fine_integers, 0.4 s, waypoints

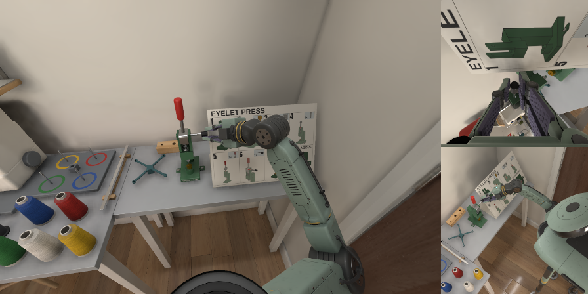R 734 28 212, 60 65 -47, -57 -7 -82, 17. Base. Camera 240 -1 583, 75 -1 -66, -1 -100 0
73404,2841,21177,-17483,11023,-2291,1685,0,0,0

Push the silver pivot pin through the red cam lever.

73179,5222,21160,-17478,11023,-2292,1097,-6,18,0
